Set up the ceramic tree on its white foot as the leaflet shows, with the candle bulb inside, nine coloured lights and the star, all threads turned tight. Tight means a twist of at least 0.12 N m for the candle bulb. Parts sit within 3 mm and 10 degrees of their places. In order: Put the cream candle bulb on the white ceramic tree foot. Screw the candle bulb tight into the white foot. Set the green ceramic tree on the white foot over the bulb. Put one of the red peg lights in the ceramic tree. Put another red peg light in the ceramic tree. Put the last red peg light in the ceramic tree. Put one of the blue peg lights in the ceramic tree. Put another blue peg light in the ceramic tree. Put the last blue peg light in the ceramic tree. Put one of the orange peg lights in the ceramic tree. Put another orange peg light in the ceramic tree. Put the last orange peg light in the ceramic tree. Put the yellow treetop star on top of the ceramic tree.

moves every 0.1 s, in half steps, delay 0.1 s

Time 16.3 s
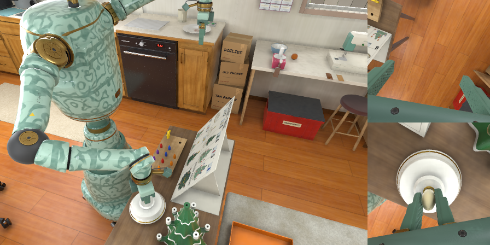C541 R468692368499600500540500408020e404607354 L524601527500600499514501599110e473555578

R499502502500554500500
R499502502502582501500
R499502502502604501500
R499502502502614501500
R499504502502616501500
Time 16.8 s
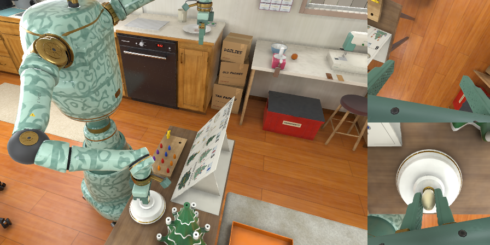C541 R468692368500600500482500402020e404608355 L524601527500600499514501599110e473555578

R499504502502614501500
R499504502502614501500
R499504502504616502500
R497504501504614502500
R497504501502614501500
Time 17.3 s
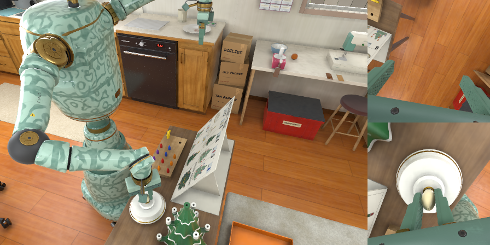C541 R468692368500600500404500471020e404608355 L524601527500600499514501599110e473555578

R497504501502614501500
R497504501502614501500
R497504501502616501500
R497504501504614502500e504496500
R497504501504614502500
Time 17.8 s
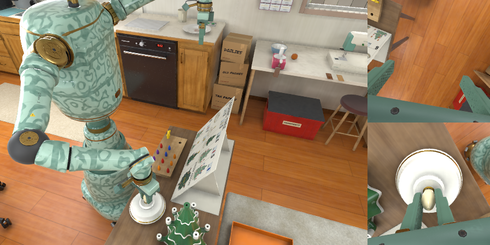C541 R468692368500600499430501571020e404608355 L524601527500600499514501599110e473555579

R497504501504614502500
R497504501503616503500
R497504501503616503500
R497504503502614501500
R497504503502614501500
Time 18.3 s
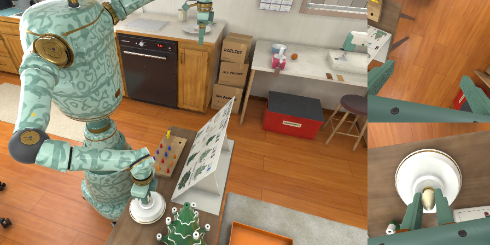C541 R468692368499600500531500595020e404607355 L524601527500600499514501599110e473555578

R497504503502616501500
R497504503502616501500
R497504503504614502500
R498504504504614502500
R498504504502610501500
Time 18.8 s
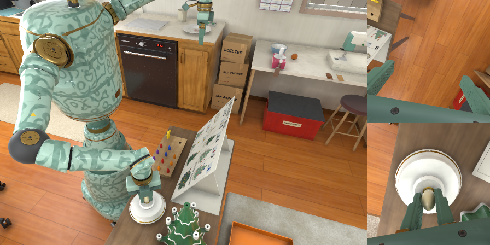C541 R468692368499600500599501517020e404607355 L524601527500600499514501599110e473555578

R498504504502588501500
R498502504502560501500
R498502504502534501500
hold
hold
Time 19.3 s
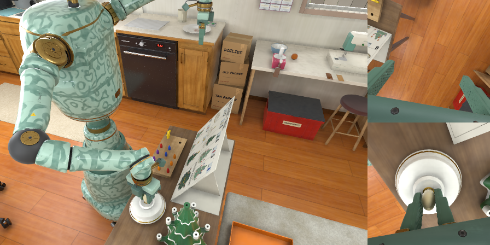C541 R468693368499600500586500449020e404607355 L524601527500600499514501599110e473555578

R498502504500474500514
R498502504500444500500
R499502502501416498500e503494499
R500500500501396498500
R499498497500388500500
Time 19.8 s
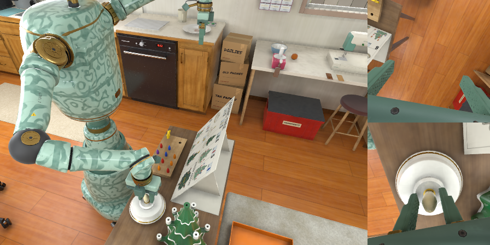C541 R468693368500600500599500485034e404607355 L524601527500600499514501599110e473555579

R498498499498386499500
R500498500498386499500
R499500502498386499500
R499500502500386500500
R498498499500388500500
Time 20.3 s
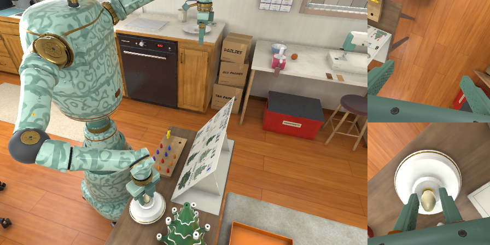C541 R468693368500600500559500580034e404607355 L524601527500600499514501599110e473555579

R498498499498386499500
R500498500499388497500
R500500500499386497500
R498500499498386499500
R500500500498386499500
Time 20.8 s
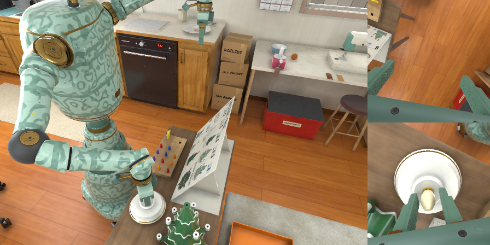C541 R468693368500600501456499590034e404608355 L524601527500600499514501599110e473555579

R500498500498388499500
R500498500498388499500
R500498500498388499500
R497500501498386499500
R497500501501386498500
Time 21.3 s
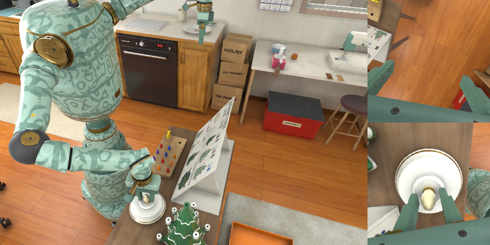C541 R468693368499600500400499503034e404608355 L524601527500600499514501599110e473555579

R500498500501386498500
R500498500498386499500e503494499
R500500500498388499500
R500498500499388497500
R498500499499388497500
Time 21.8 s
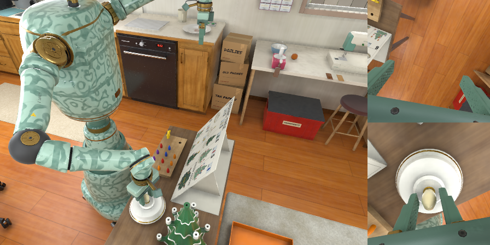C541 R468693368499600500452500413034e404608355 L524601527500600499514501599110e473555579

R498500499498392499500
R500498500500412500500
R500498500500440500484
R500500500500470500500
hold
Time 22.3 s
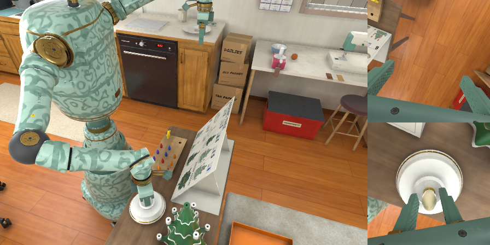C541 R468693368499600500537500407022e404608355 L524601527500600499514501599110e473555579

R499500502500500500496
R499500502500500500500
hold
hold
R499500502500526500500
R499500502502558501500
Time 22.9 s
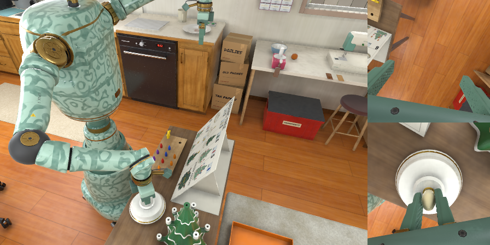C541 R468693368499600500538500407020e404608355 L524601527500600499514500599110e473555579

R499500502502584501500
R499500502502604501500
R499500502502612501500
R499500502502614501500
R499502502502614501500
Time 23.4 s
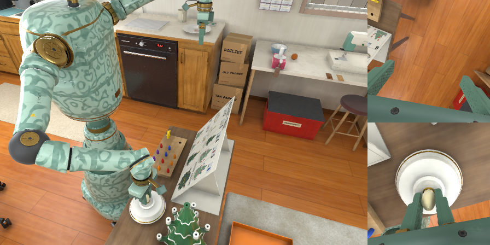C541 R468693368499600500451500413020e404608355 L524601527500600499514501599110e473555579

R499502502502612501500
R499502502502614501500
R499502502502614501500
R499502502502614501500e503494497
R499502502502614501500
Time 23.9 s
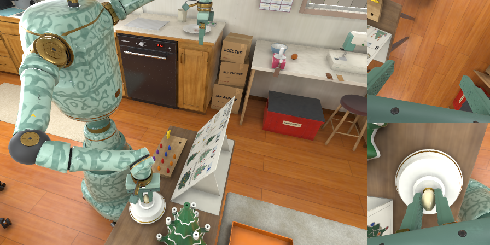C541 R468693368500600500400500503020e404608355 L524601527500600499514501599110e473555579

R499502502502614501500
R499502502502614501500
R499502502504614502500
R499502502504614502500
R497502501502612501500
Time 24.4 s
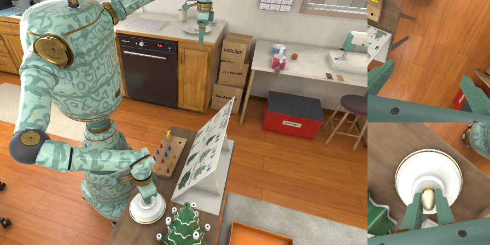C541 R468693368499600500457500590020e404608355 L524601527500600499514501599110e473555578

R497502501502614501500
R499502502502614501500
R499502502502612501500
R499502502502614501500
R499502502503614499500
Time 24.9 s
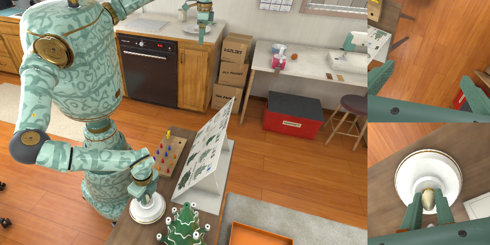C541 R468693368499600499560501580020e404608355 L524601527500600499514501599110e473555578

R499502502503614499500
R499502502504612502500
R499502502504614502500
R499502502502610501500
R499502502500588500500
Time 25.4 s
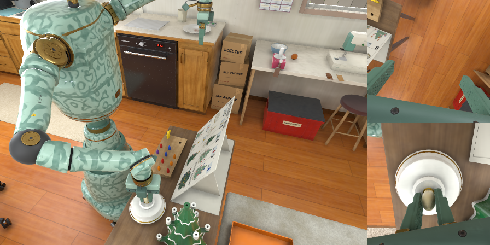C541 R468693368499600500599501484020e404608355 L524601527500600499514501599110e473555578

R499502502500560500500e503494499
R499502502502532501500
hold
hold
R499502502501472498514
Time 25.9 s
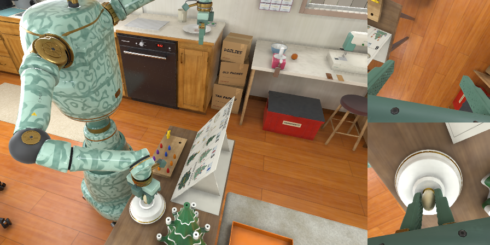C541 R468693368499600500585501448020e405607355 L524601527500600499514501599110e473555578

R499502502501442498500
R499500502500416500500
R500498500498396499500
R498498499498388499500
R498500499498386499500
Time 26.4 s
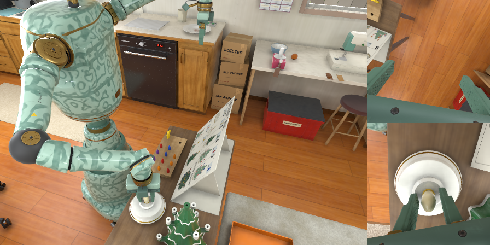C541 R468693368500600500599500517034e405607355 L524601527500600499514501599110e473555579

R500500500500386500500
R500498500500388500500
R500498500498388499500
R498498499499386497500
R497500501498386499500
